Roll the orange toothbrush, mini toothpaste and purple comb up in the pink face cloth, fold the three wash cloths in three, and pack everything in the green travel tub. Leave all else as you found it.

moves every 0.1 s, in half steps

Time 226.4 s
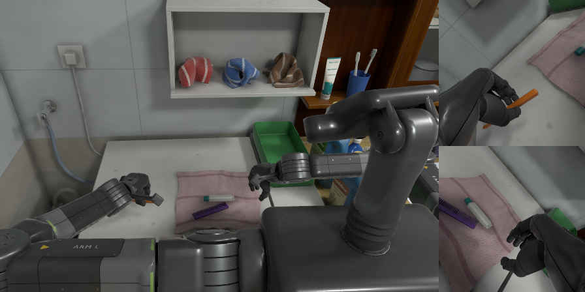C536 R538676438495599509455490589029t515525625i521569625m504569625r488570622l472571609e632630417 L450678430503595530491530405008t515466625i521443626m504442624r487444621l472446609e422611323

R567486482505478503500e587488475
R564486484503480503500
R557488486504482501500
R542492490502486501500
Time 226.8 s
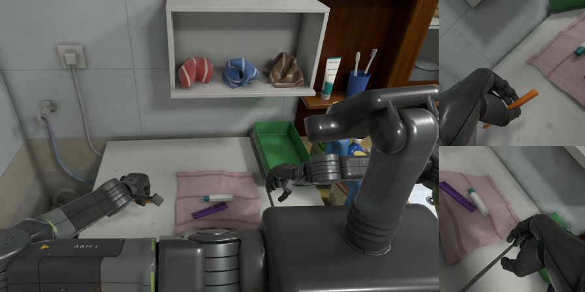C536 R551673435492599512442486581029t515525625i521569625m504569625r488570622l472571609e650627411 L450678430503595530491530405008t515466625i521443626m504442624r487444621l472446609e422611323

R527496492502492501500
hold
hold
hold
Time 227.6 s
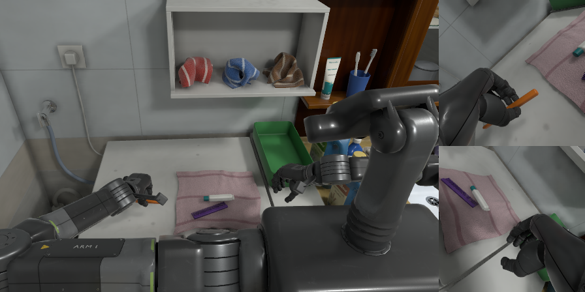C536 R555673434491599512440485578029t515525625i521569625m504569625r488570622l472571609e654627409 L452678429502596528493528404008t515466625i521443626m504442624r487444621l472446609e422612324

L548502492492488500500
L552502491492486500500
L556502492490488499500
L556502492490488499500
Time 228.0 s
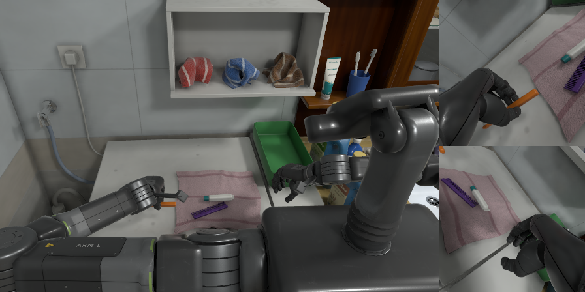C536 R555673434491599512440485578029t515525625i521569625m504569625r488570622l472571609e654627409 L462679427500598522502522402008t515466625i521443626m504442624r487444621l472446609e421616329

L556502490490486499500
L556504490490486499500
L556504490490488499500
L556502492492488500500e507530551
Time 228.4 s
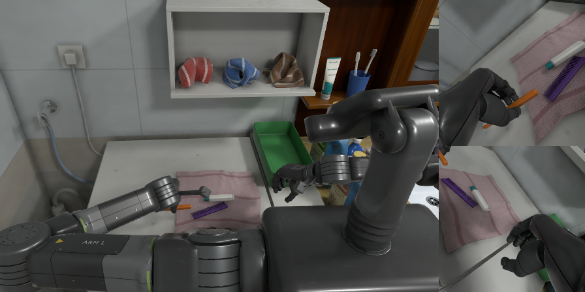C536 R555673434491599512440485578029t515525625i521569625m504569625r488570622l472571609e654627409 L474680425499599515512515402008t515466625i521443626m504442624r487444621l472446609e422624338

L556502490492486500500e514534559
L556502490490486499500
L556504490490488499500
L554504491490488499500
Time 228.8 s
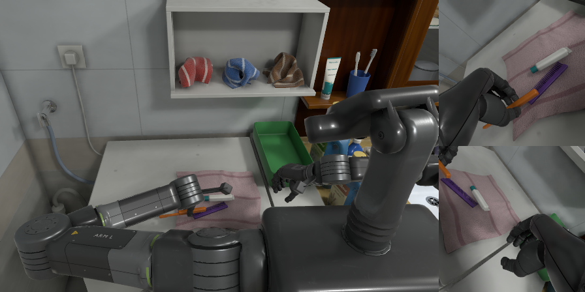C536 R555673434491599512440485578029t515525625i521569625m504569625r488570622l472571609e654627409 L485681423499600508522508403008t515466625i521443626m504442624r487444621l472446609e425631350

L555508494492486500500
L554514498492486500500
L552520499494488498500
L546522497494488498500
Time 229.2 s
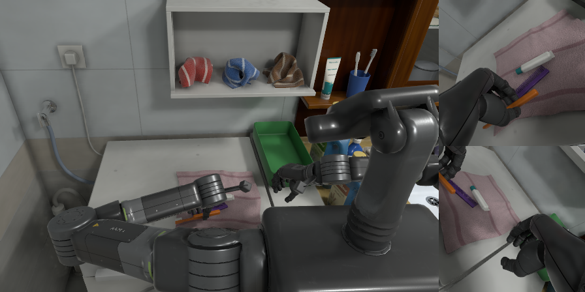C536 R555673434491599512440485578029t515525625i521569625m504569625r488570622l472571609e654627409 L496684422499600502531502405008t515466625i521443626m504442624r487444621l472446609e433640364

L533526498496492499500
R501498498 L519528499498496499500
L509524498
L502516499
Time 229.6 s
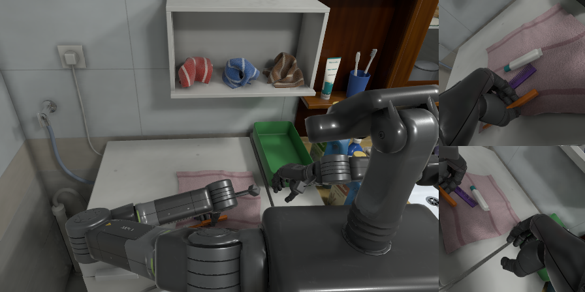C536 R555673434491599512440485578029t515525625i521569625m504569625r488570622l472571609e654627409 L501690422500600500535500406008t515466625i521443626m504442624r487444621l472446609e437646368

Lt501489497i500506498r500501500
hold
L501500498
hold
